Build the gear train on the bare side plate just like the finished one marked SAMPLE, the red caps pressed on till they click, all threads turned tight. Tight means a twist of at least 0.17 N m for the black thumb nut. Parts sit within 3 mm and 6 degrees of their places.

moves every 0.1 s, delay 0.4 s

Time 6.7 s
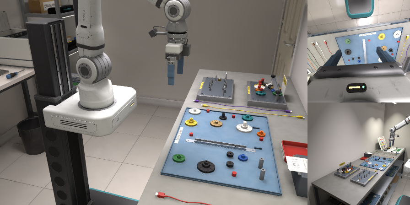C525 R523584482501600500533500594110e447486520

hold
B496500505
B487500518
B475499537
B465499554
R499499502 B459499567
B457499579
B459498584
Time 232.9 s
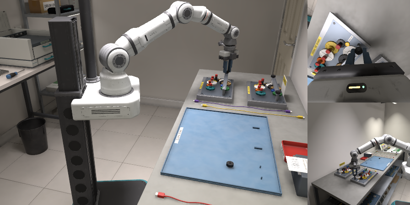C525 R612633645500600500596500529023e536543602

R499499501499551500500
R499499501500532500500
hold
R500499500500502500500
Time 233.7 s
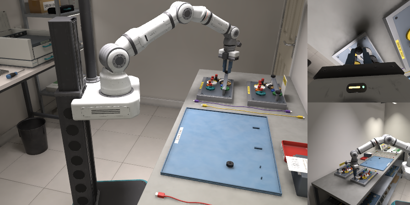C525 R612633645500600500568500427023e536543602

R500499500500500500510
R500499500500500500508
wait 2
R499499500500487500500
R499499500501465500500
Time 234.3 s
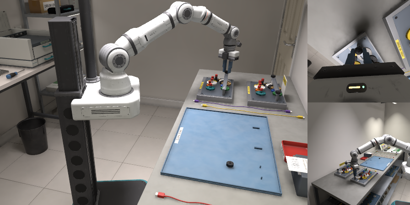C525 R612633645500600500568500427032e536543602

R500499500501450500500
R500499500500446500500
R500500500500445500500
R500500500500445501500
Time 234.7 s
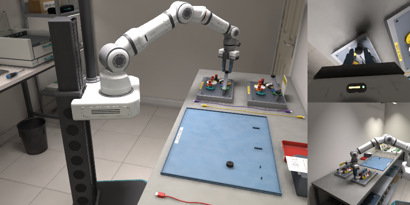C525 R612633645500600500584500445031e536542602

R500500500500445501500
R500500500500445500500
R499499500501445500500
R499499500501445501500
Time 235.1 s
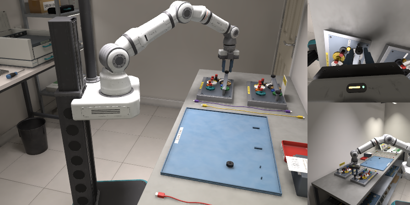C525 R612632645500600500597500524031e536543602

R500500500500445500500
R500500500500444500500
R500499500500444500500
R500499499500445500500
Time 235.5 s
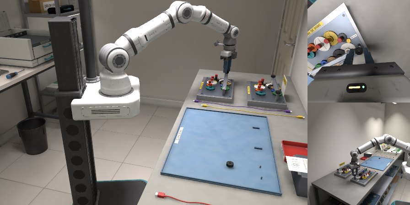C525 R612632645500600500547500588031e536543602

R500500500500445500500
R500500500500445501500
R499500500500445501500
R500500500500445500500
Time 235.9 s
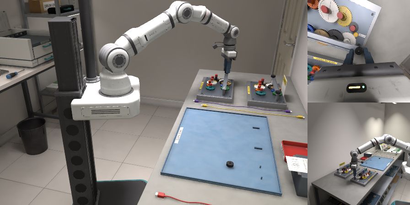C525 R612632645500600500466500594031e536542602

R500499500501445500500
R500499500501445500500
R500500500500445500500
R499500500500445500500
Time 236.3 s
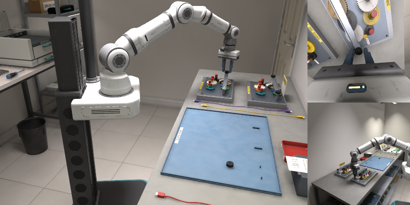C525 R612633645500600500408500538031e536543602

R499500500500445500500
R500499500500445500500
R500499500500445500500
R500500500500445500500
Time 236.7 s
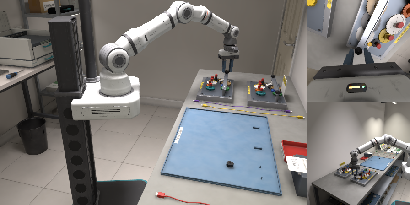C525 R612633646500600500410500457031e536543602

R500500500501445501500
R500501500501445501500
R500501499500457500500
R499500500500479500500
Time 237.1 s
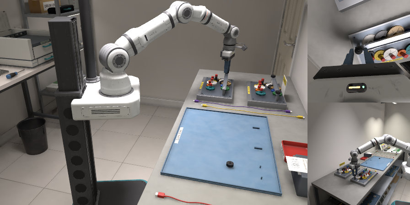C525 R612632645500600500471500404031e536542602

hold
R500500500
R500500500500500500469
hold
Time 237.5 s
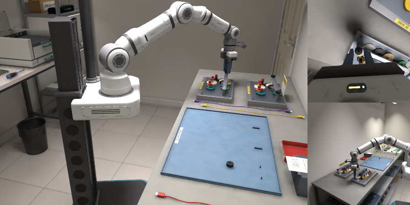C525 R612633645500600500530500405031e536543602

hold
hold
R500500500
hold
R500500500500513499500
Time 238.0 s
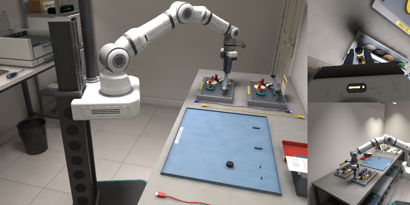C525 R612633645500600500530500405024e536543602

R500500500500535499500
R500500500500550500500
R500500500500554500500
R500500499499555500500
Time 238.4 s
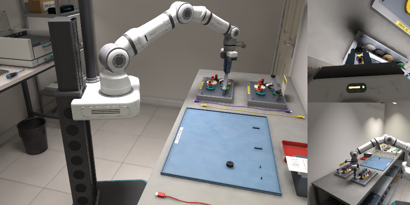C525 R612633645500600500523500403023e536543602

R500500499499555500500
R500500499499555500500
R500500499499555500500
R500500498499555500500
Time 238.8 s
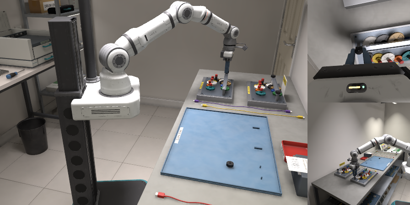C525 R612633646500600500447500415023e536543602

R499499498499555500500
R499499498499555500500
R499499498499555500500
R499499498499555500500
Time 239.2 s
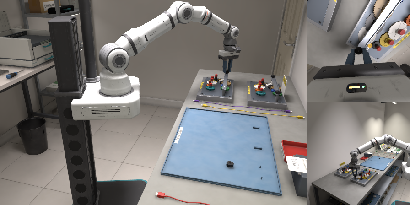C525 R612633646500600501402500481023e536543602

R498499498499555500500
R498499499499556500500
R498499499499556501500
R498499499499555501500
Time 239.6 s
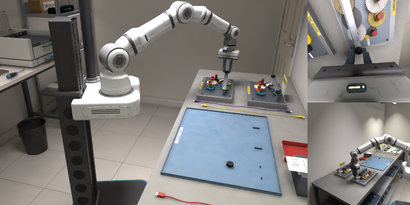C525 R612633646500600501420500560023e536543602

R498499499499555500500
R498499499499555500500
R498499500499555501500
R498499500499555501500
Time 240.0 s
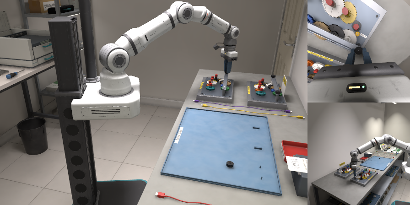C525 R613633646500600501491499600023e536543602

R498499500499555500500
R498499500500555500500
R498499501500555500500
R498499501500555500500
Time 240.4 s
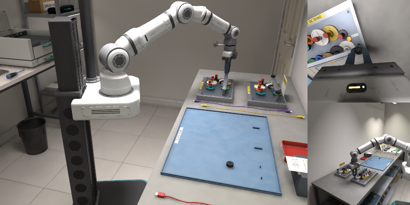C525 R612633645500600500568500573023e536543602

R499499501500555500500
R499499501500555500500
R499499501500555500500
R499499501499543500500
